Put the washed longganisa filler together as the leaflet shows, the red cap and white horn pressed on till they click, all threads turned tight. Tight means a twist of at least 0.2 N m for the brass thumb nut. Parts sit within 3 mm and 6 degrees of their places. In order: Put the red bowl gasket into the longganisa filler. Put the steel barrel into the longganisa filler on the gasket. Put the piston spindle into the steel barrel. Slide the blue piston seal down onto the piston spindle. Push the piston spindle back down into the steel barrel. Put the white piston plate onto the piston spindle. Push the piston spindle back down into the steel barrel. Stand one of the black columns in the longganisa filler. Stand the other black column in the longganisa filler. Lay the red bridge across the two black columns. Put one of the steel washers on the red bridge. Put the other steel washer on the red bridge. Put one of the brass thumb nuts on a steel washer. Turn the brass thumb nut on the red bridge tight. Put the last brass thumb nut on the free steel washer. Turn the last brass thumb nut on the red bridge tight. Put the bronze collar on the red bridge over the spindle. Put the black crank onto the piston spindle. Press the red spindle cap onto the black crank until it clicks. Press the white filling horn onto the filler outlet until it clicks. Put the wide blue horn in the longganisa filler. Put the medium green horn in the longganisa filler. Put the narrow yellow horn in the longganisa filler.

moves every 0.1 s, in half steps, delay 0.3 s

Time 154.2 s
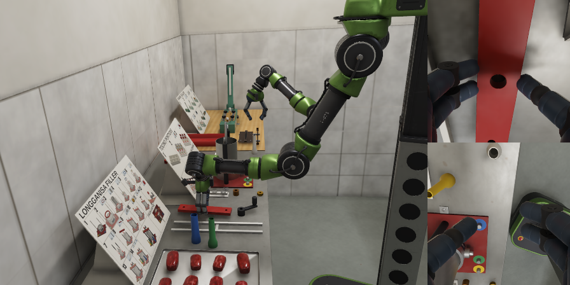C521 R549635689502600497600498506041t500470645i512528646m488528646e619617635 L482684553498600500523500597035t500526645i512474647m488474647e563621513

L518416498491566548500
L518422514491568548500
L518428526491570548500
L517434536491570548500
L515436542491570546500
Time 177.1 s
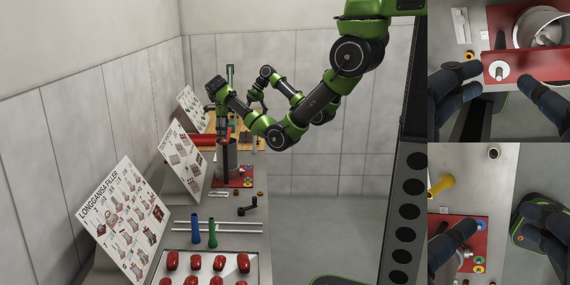C521 R549635689502600497600498506041t500470645i512528646m488528646e619617635 L504628612500600498528502596033t500527646i512477647m488477646e558608543

L453616413502484500500
L471646442502488502500
L483658464500490502500
L492654478
L496642486
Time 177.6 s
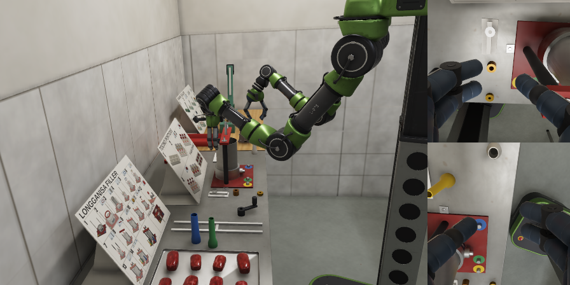C521 R549635689502600497600498506041t500470645i512528646m488528646e619617635 L494637594501600500516500599031t500525646i512476647m488476646e557612533

L500622492
L500602494502498502500
L502584496
L502570496
L502546498
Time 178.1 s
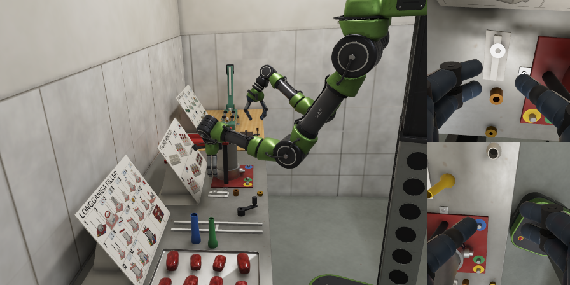C521 R549635689502600497600498506041t500470645i512528646m488528646e619617635 L492666591501600499512501599031t500525646i512476647m488476646e562617528

hold
hold
hold
hold
hold
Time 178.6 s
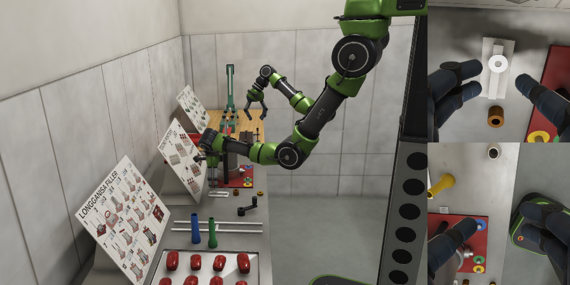C521 R549635689502600497600498506041t500470645i512528646m488528646e619617635 L492677591500600500512500599031t500525646i512476647m488476646e563618527

L500512498
L500526498
L500538498
L500544498
L500542498
L502534498500500500500
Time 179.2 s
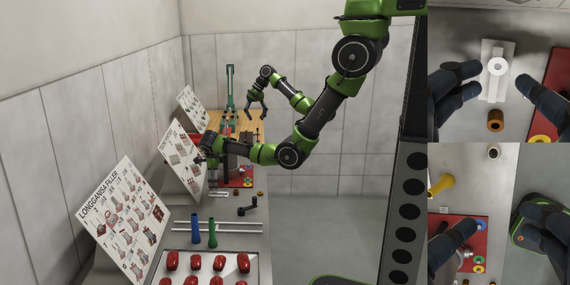C521 R549635689502600497600498506041t500470645i512528646m488528646e619617635 L492679591500600500512500599031t500525646i512476647m488476646e563618527

L502520498
L502510498
hold
Lt500495500i500504500m500504500
Lt500494500i500505500m500505500
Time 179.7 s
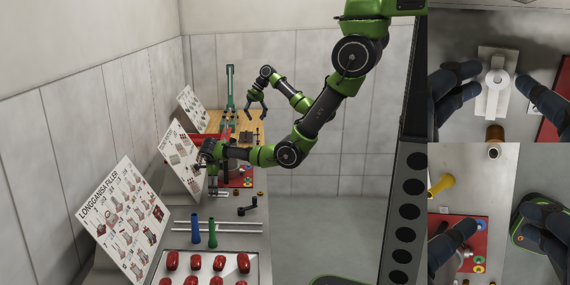C521 R549635689502600497600498506041t500470645i512528646m488528646e619617635 L492686591500600500512500599031t500525646i512476647m488476646e562617527

Lt500494500
Lt500495500i500505500m500505500
Li500505500m500505500
Lt500498499i500501500m500501500
Lt500498499
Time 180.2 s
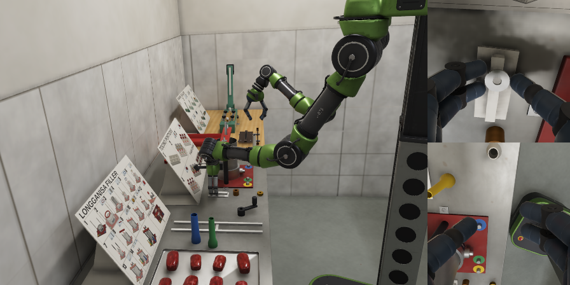C521 R549635689502600497600498506041t500470645i512528646m488528646e619617635 L492687591500600500512500599021t500519646i512481647m488481646e562617527

L502490498
L502482498
L502474498i500502500m500502500
L502472498i500502499m500502499
L502478498
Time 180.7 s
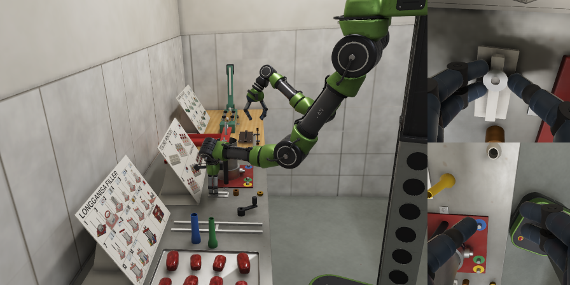C521 R549635689502600497600498506041t500470645i512528646m488528646e619617635 L492686591500600500512500599018t500517645i512482647m488482647e562617527

hold
hold
Lm500501500
hold
L500498498
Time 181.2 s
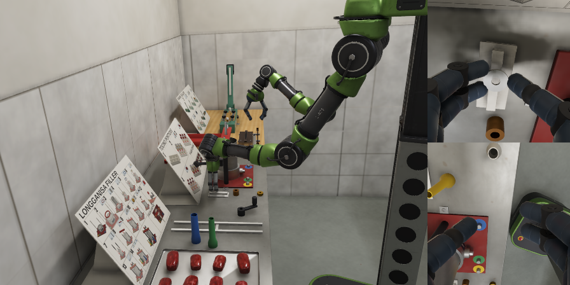C521 R549635689502600497600498506041t500470645i512528646m488528646e619617635 L492682591500600500512500599018t500517645i512482646m488482646e563618527

L498494500
L492480506
L482460518500502500500
L469432542500504500500
L459410565500506500500
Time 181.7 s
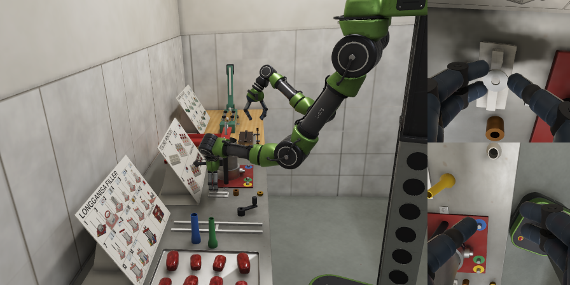C521 R549635689502600497600498506041t500470645i512528646m488528646e619617635 L492682591500600500512500599018t500517645i512482646m488482647e563618527

L457394589500508500500
L462390603498510500500
L476390616500512500500
L490392620500512500500
L508392622500512500500
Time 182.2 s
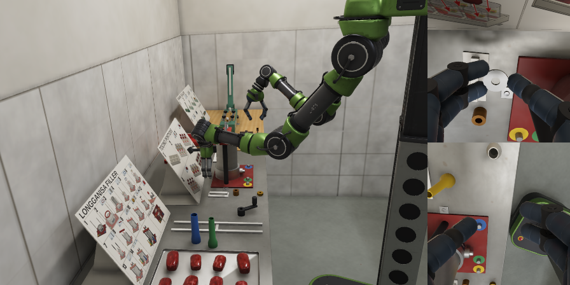C521 R549635689502600497600498506041t500470645i512528646m488528646e619617635 L484666604500600500516500599018t500517645i512482646m488482647e552608537

L524394622500512500500
L542396619500512500500
L554400617500512500500
L568402611500512500500
L580406605500512498500
